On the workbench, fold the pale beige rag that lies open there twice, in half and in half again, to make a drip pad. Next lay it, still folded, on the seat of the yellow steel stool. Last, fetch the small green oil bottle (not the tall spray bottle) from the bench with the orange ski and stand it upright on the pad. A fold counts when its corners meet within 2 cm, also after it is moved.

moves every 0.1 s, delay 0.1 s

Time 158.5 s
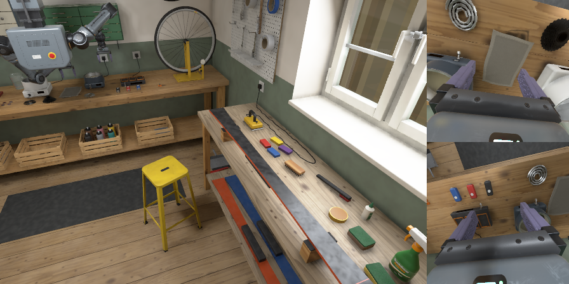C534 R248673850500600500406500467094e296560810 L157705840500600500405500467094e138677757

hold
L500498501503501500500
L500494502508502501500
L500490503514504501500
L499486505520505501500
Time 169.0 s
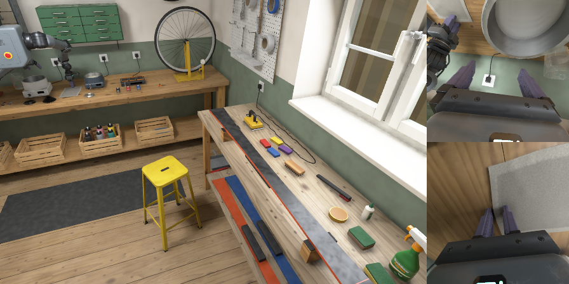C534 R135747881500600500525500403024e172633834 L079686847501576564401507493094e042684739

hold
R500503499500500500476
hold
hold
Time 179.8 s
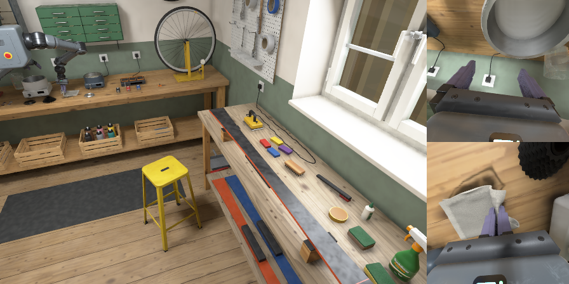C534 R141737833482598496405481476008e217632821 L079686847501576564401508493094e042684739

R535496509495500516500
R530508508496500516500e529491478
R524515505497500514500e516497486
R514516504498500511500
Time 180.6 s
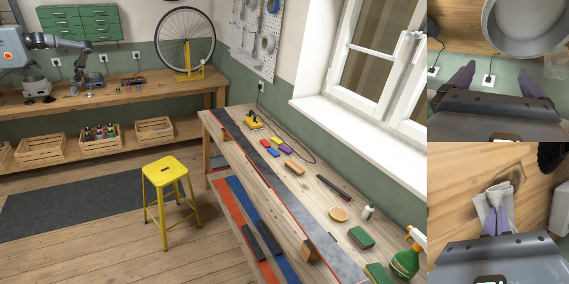C534 R156742837454588488415452478006e231629811 L079686847501576564401507493094e042684739

hold
R499500500500500500524
hold
hold
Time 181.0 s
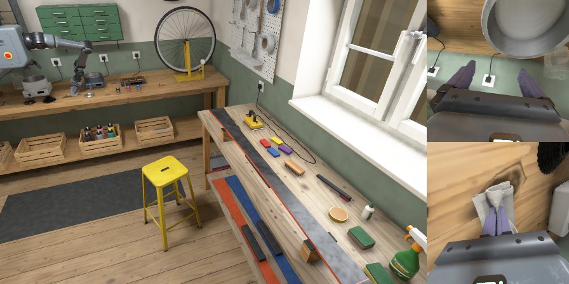C534 R156742837454588488415452478006e231629811 L079686847501576564401507493094e042684739

R500500500
hold
hold
hold
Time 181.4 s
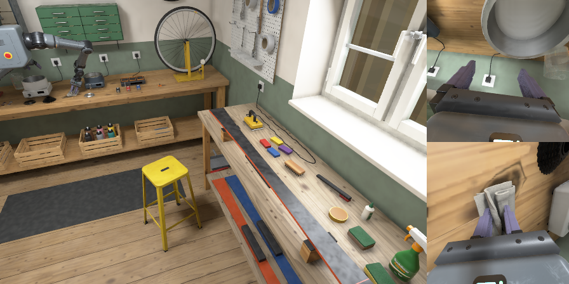C534 R156742837453588488415452478030e231629811 L079686847501576564401507493094e042684739

hold
hold
hold
hold
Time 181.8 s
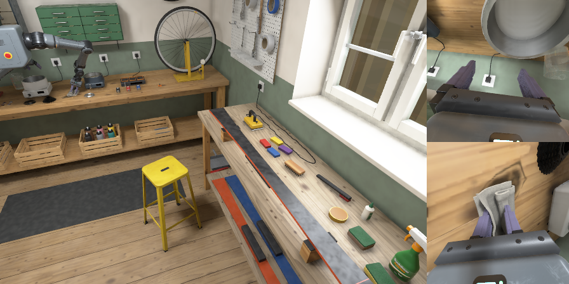C534 R156742837453588488415452478030e231629811 L079686847501576564401507493094e042684739

hold
hold
hold
hold
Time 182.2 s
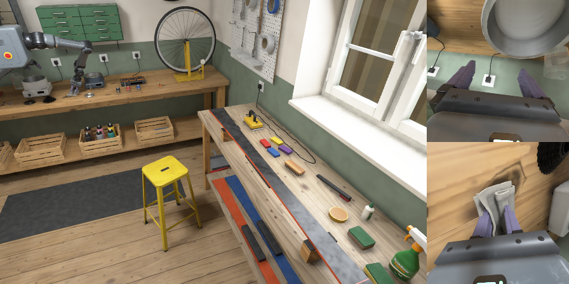C534 R156742837453588488415452478030e231629811 L079686847501576564401507493094e042684739

hold
hold
hold
hold
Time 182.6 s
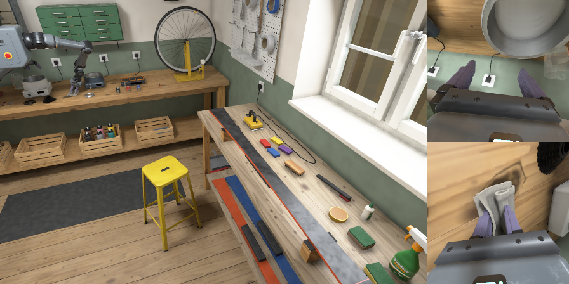C534 R156742837453588488415452478030e231629811 L079686847501576564401507493094e042684739

hold
hold
hold
hold
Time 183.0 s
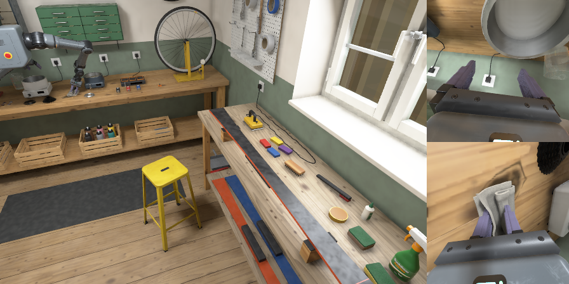C534 R156742837453588488415452478030e231629811 L079686847501576564401507493094e042684739

hold
hold
hold
hold
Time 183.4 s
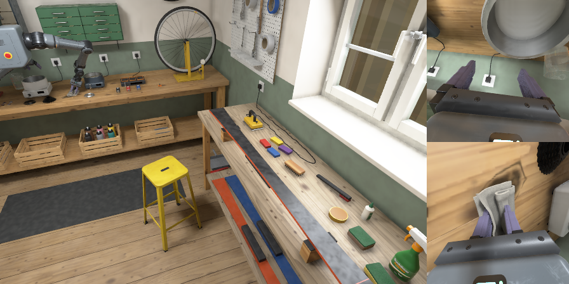C534 R156742837453588488415452478030e231629811 L079686847501576564401507493094e042684739

hold
hold
hold
hold
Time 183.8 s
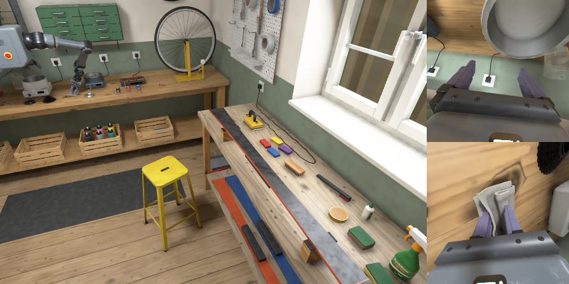C534 R156742837453588488415452478030e231629811 L079686847501576564401507493094e042684739

hold
hold
hold
hold
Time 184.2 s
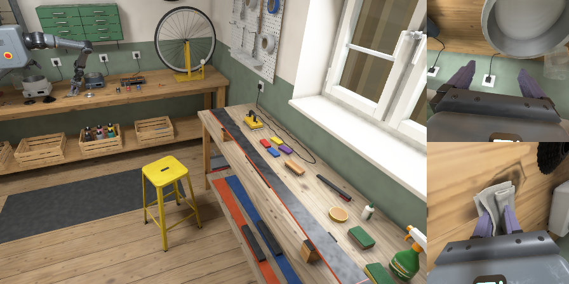C534 R156742837453588488415452478030e231629811 L079686847501576564401507493094e042684739

hold
hold
hold
hold
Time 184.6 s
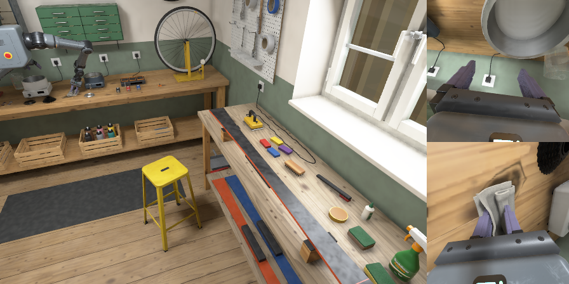C534 R156742837453588488415452478030e231629811 L079686847501576564401507493094e042684739

hold
hold
hold
hold
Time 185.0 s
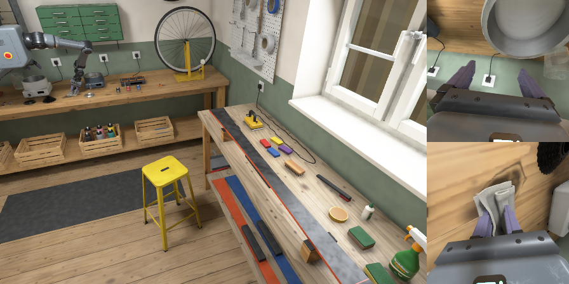C534 R156742837453588488415452478030e231629811 L079686847501576564401507493094e042684739

hold
hold
hold
hold
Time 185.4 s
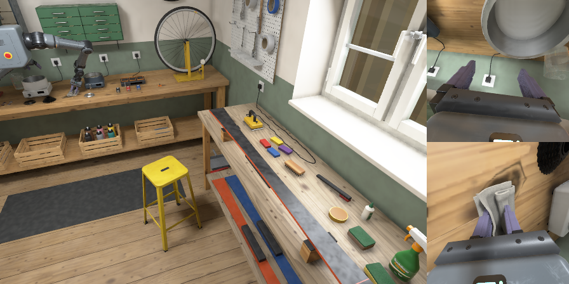C534 R156742837453588488415452478030e231629811 L079686847501576564401507493094e042684739

hold
hold
hold
R502498500
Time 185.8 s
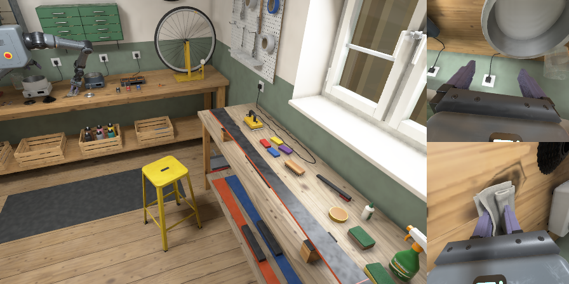C534 R156742837453588488415452478030e231629811 L079686847501576564401507493094e042684739

R509490502
R513483504501498500500
R510481503503490498500
R504483500506480496500
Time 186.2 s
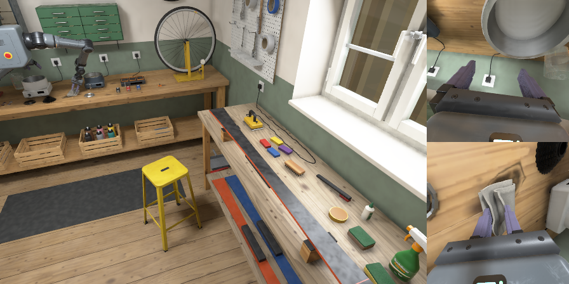C534 R161736838455589487416454472030e234625809 L080686847501576564401508493094e042684739

R497485499508473495500
R493488497509469494500
R491489498510467494500
R491489498510467494500
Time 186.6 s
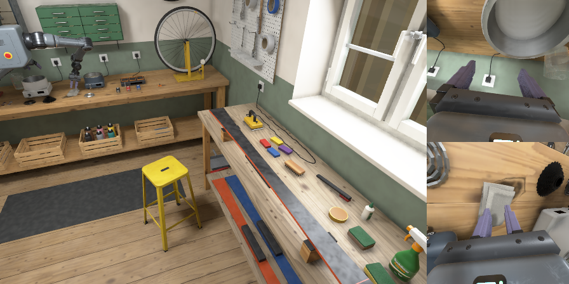C534 R158730837470594483436467431030e230623814 L079686847501576564401507493094e042684739

R491489499510468494500e483493517
R490489499510467494500
R491488499510467494500
R491489499510468494500
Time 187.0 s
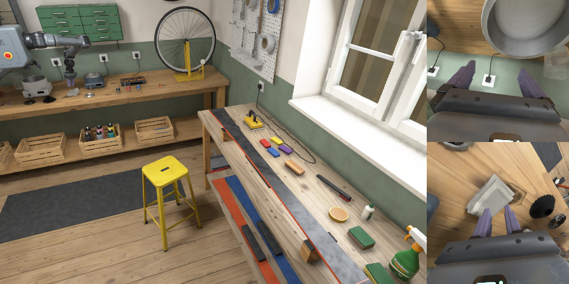C534 R154725837487598487476484404030e223621821 L079686847501576564401507493094e042684739

R491489500510469494500
R491489500509471494500
R493492500507477495500e485493511
R495495500505485497500
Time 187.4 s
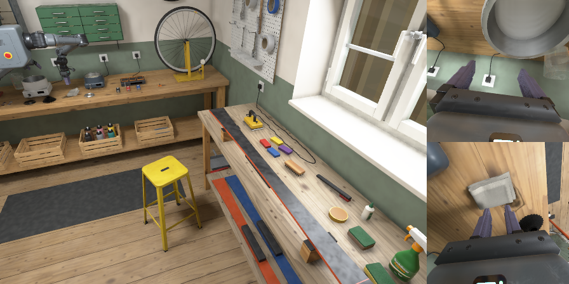C534 R151721837499600498519498402030e216618826 L079686847501576564401507493094e042684739

R498497500502493499500
hold
R500500500
hold
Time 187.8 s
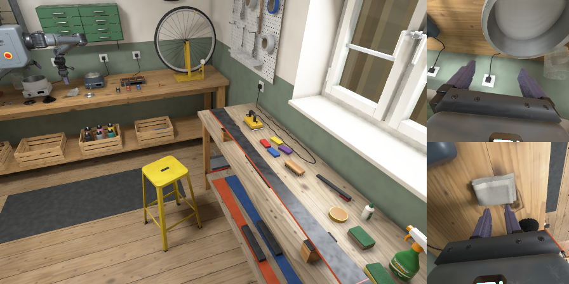C534 R150720837500600500525500403030e215618827 L079686847501576564401507493094e042684739

R500503500500500500525
R503511501
R505520502
R507529503
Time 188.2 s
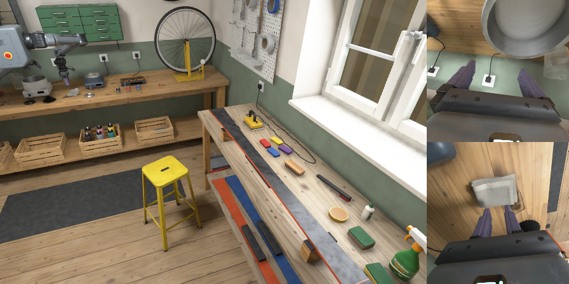C534 R151725837500600500525500403031e215620827 L079686847501576564401507493094e042684739

R508532504
R506528503
R503523501
R501520500
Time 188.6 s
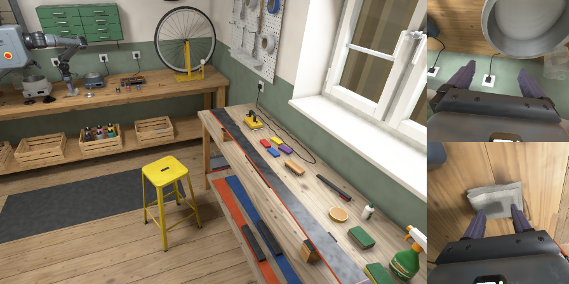C534 R154737838500600499525499403055e213626826 L079686847501576564401507493094e042684739

R501518500
R501517500
R500514500e493505502
R500508500
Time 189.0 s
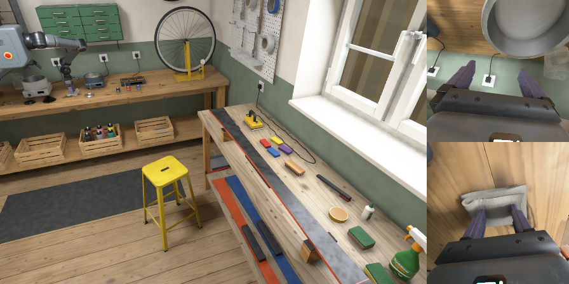C534 R154745838500600500525500403055e211629826 L079686847501576564401507493094e042684739

hold
hold
R500503500500500500496
hold
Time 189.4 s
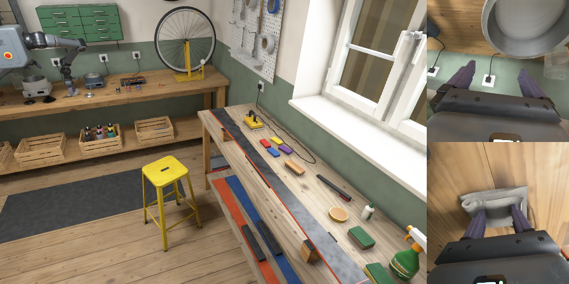C534 R154745838500600500525500403055e211629826 L079686847501576564401507493094e042684739

hold
hold
R500503499500500500496
hold
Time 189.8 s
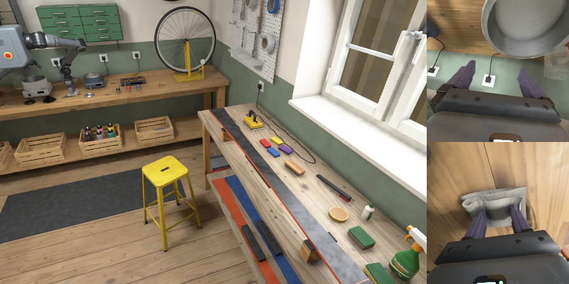C534 R154745839500600500525500403048e211629826 L079686847501576564401507493094e042684739

R500503498500500500496
hold
R501503498500500500496
hold
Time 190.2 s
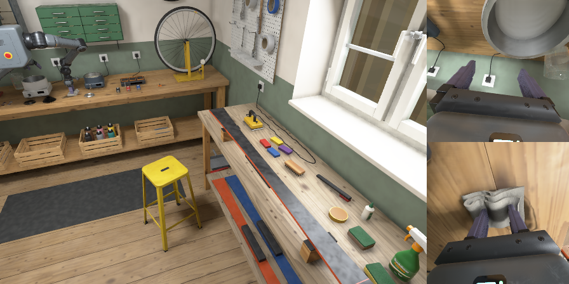C534 R154745839500600500525500403041e211629826 L079686847501576564401507493094e042684739

R501503498500500499496
hold
R501503499499500500496
hold
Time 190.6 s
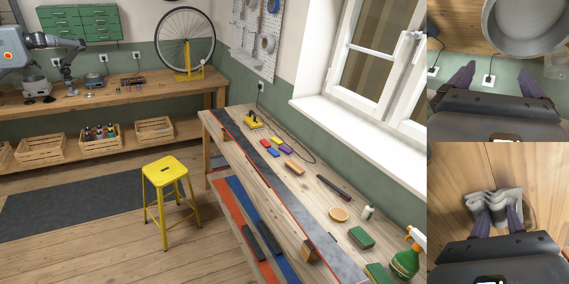C534 R154745839500600500525500403034e211629826 L079686847501576564401507493094e042684739

R501503499500500500496
hold
R501503498500500500496
hold
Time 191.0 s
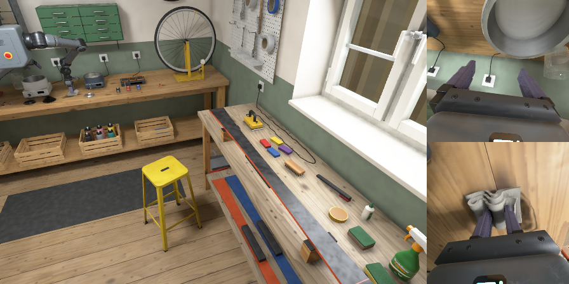C534 R154745839500600500525500403028e211629826 L079686847501576565401507493094e042684739

R501503498500500499496
hold
R501503498499500500496
hold
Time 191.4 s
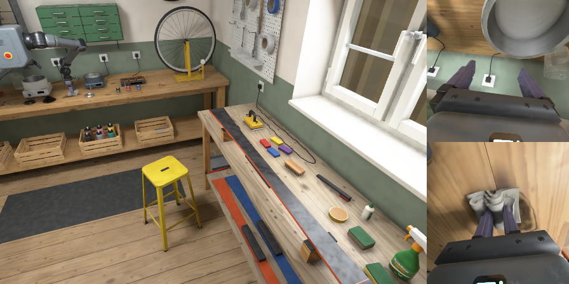C534 R154745839500600500525500403023e211629826 L079686847501576564401507493094e042684739

R501503498500500500496
hold
R501500498
R501490498
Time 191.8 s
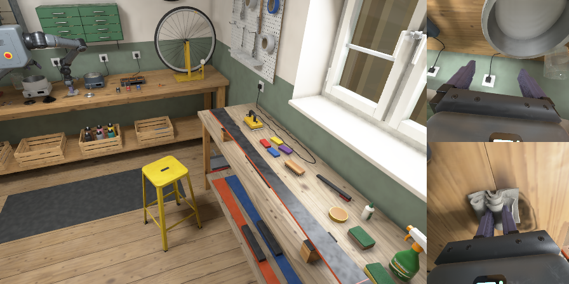C534 R154744839500600500525500403021e211629826 L079686847501576564401507493094e042684739

R501479498500500500496
R501470497
R501465494
R503461488
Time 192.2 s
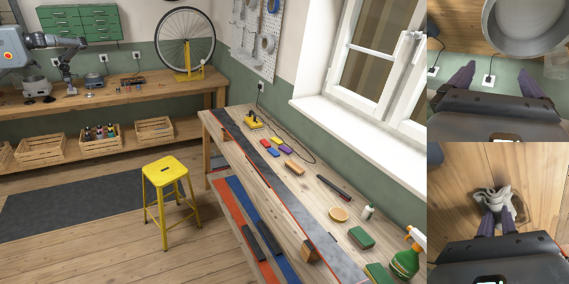C534 R154732837500600501525501403020e216623825 L079686847501576564401507493094e042684739

R504462485499500499496
R503469487e509484498
R502479491
R501490496
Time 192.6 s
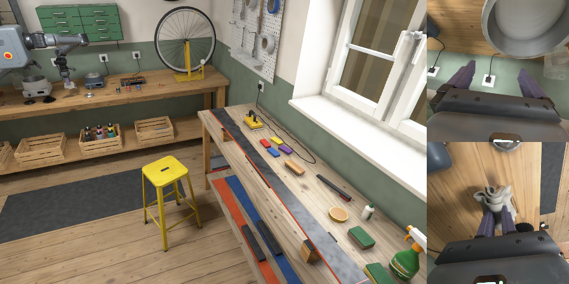C534 R156718831500600500525500403019e221617824 L079686847501576564401507493094e042684739

hold
hold
hold
hold
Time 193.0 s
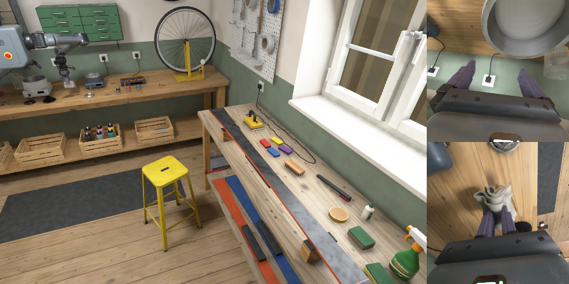C534 R156718831501600500525500403019e221616824 L079686847501576564401507493094e042684739

hold
hold
B499498499
B497495497
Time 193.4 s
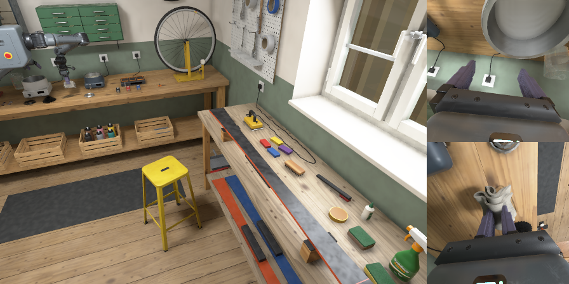C534 R156718831501600500525500403019e221616823 L079686847501576564401507493094e042684739

B495490495
B493486492
B490482489
B488478487
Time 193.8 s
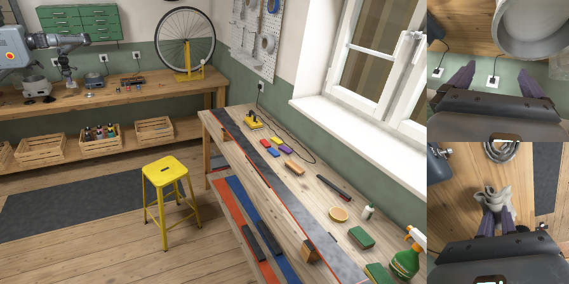C534 R165718829501600500523500403019e230616820 L089686847502576564400507495094e049684740

B485474485
B483469482
B481466480
B479462478
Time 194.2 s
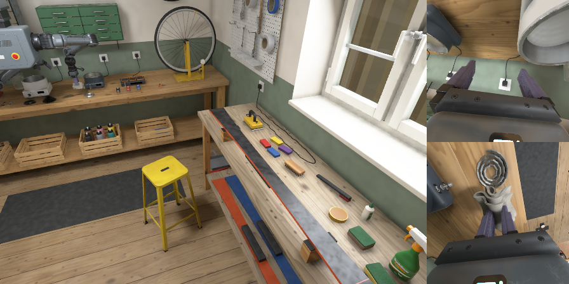C534 R186718824501600500517500402019e250616811 L111686845506576564400507500094e065684741

B477459476
B475456474
B474453472
B472450470
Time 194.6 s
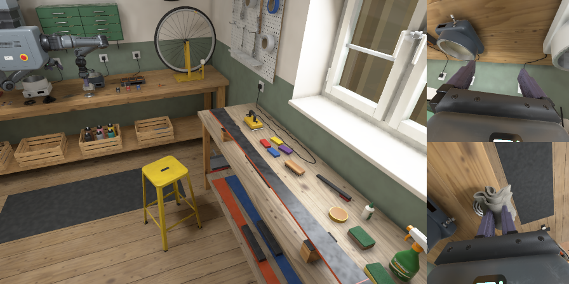C534 R215718813501600500509500400019e278616796 L142686841511576563401507508094e089684741

B470448469
B468445468
B467443466
B467441465
